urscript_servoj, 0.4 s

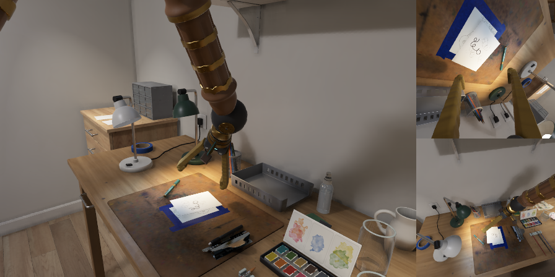R joints -17 29 117 70 33 -81, 763 394 840, 15 58 -80, -64 68 36, 140. Camera 263 -290 1254, 58 75 -31, 80 -61 1
servoj([-0.2944, 0.5025, 2.0485, 1.2174, 0.5693, -1.4208])
rq_move(0)

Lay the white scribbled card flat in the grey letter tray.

servoj([-0.3094, 0.4990, 2.0548, 1.0861, 0.5569, -1.6536])
